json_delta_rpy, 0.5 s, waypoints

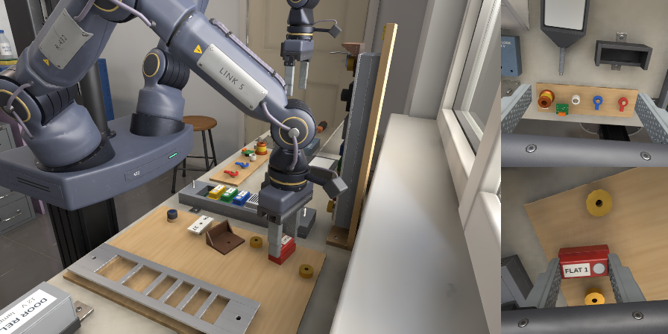R 577 -134 790, 0 0 -100, -20 -98 0, 47. L 461 245 1003, 0 0 -100, 0 -100 0, 110. Base. Camera 721 -601 1149, -38 83 -40, 90 43 3

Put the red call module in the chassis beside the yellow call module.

{"right": {"position": {"x": -5.0, "y": 2.1, "z": 36.0}, "grip": 0.34}, "left": {"position": {"x": 0.2, "y": 0.2, "z": -0.1}, "rotation": {"roll": 0.1, "pitch": 0.0, "yaw": 0.0}}}
